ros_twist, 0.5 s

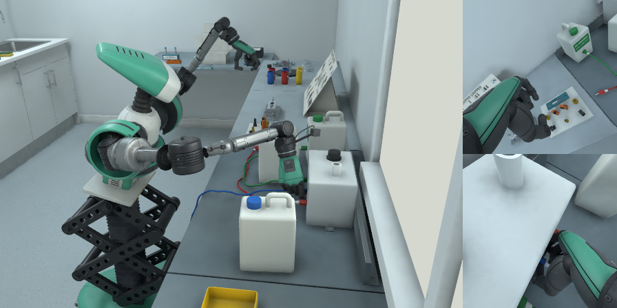R 681 -147 897, 27 36 -89, 9 -93 -35, 6, tips 16 33 105, 18 63 109, 7 45 63, -10 43 56, -22 42 51. L 419 439 1149, 0 0 -100, -100 -1 0, 18, tips 17 -24 106, 17 -70 108, 6 -44 74, -10 -40 66, -21 -39 59. Base. Camera 676 -1400 1600, -16 90 -41, 99 17 -2

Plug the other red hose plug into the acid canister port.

right_twist: {linear: {x: -0.136, y: 0.008, z: 0.072}, angular: {x: -0.09, y: -0.06, z: 0.38}}
right_gripper: {position: 0.019}
right_thumb: {thumb_x: 0.002, thumb_y: -0.018, thumb_z: 0.004}
right_index: {index_x: -0.004, index_y: 0.017, index_z: 0.000}
right_middle: {middle_x: 0.000, middle_y: -0.003, middle_z: 0.022}
right_ring: {ring_x: 0.000, ring_y: -0.006, ring_z: 0.016}
right_little: {little_x: -0.001, little_y: -0.004, little_z: 0.010}
left_twist: {linear: {x: 0.000, y: 0.000, z: 0.000}, angular: {x: 0.00, y: 0.00, z: 0.00}}
left_gripper: {position: 0.018}
left_thumb: {thumb_x: 0.000, thumb_y: 0.000, thumb_z: 0.000}
left_index: {index_x: 0.000, index_y: 0.000, index_z: 0.000}
left_middle: {middle_x: 0.000, middle_y: 0.000, middle_z: 0.000}
left_ring: {ring_x: 0.000, ring_y: 0.000, ring_z: 0.000}
left_little: {little_x: 0.000, little_y: 0.000, little_z: 0.000}
cmd_vel: {linear: {x: 0.000, y: 0.000}, angular: {z: 0.000}}
